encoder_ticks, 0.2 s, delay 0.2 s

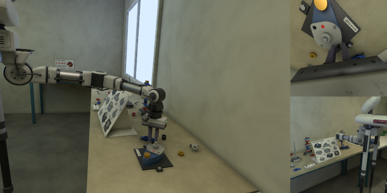R joints 0 86 93 66 -87 -86 76, 779 -346 66, 0 -1 -100, -62 78 0, 19. Torso joints 665. Base. Camera 329 -983 456, 51 83 -22, 86 -50 7
2043,3024,3103,2799,1052,1074,2910,19,665,0,0,2048

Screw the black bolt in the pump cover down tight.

2042,3021,3100,2799,1055,1072,2265,19,667,0,0,2048
